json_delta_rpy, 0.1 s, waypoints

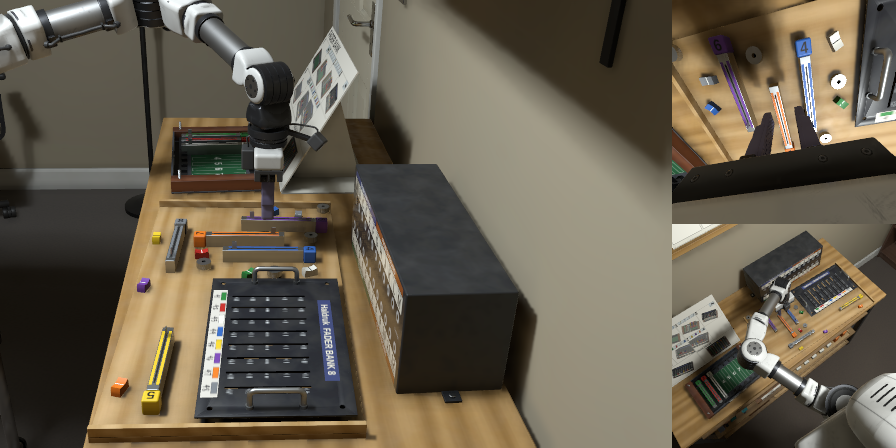R 783 -87 891, -1 0 -100, 9 -100 -1, 30. Base. Camera 874 -1287 1462, 2 89 -45, 100 0 5

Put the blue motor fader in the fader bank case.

{"arm": {"position": {"x": 4.9, "y": -40.0, "z": -5.0}, "rotation": {"roll": -0.3, "pitch": -0.1, "yaw": -0.2}}, "base": {"forward": -0.4, "left": 0.0, "turn_left": 0.0}}
